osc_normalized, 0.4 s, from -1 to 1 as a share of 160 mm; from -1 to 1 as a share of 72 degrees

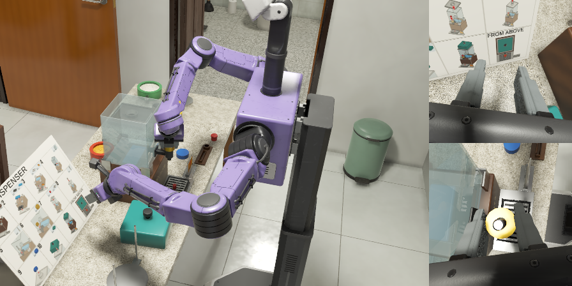R 368 64 223, 16 -52 -84, -96 -29 0, 37. L 531 314 157, 64 -30 -71, -42 -91 0, 40. Base. Camera -57 1389 1206, 16 -80 -57, -97 -23 5

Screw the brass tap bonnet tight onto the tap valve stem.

[0.006, 0.004, -0.004, 0.000, 0.000, 0.545, -0.14, 0.000, 0.000, 0.000, 0.000, 0.000, 0.000, 0.15, 0.000, 0.000, 0.000]
